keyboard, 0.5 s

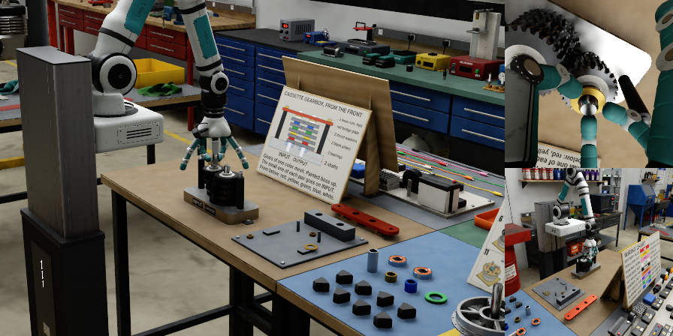R -106 691 2192, 0 100 0, -13 0 99, 31, tips 0 -24 133, 94 -30 143, 13 18 133, -14 19 133, -94 -31 143. Base. Camera 817, 0 31 95, 100 -2 0

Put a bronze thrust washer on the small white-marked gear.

> f6 x3 thumb 0 -1 1 middle 1 1 1 ring -1 1 0
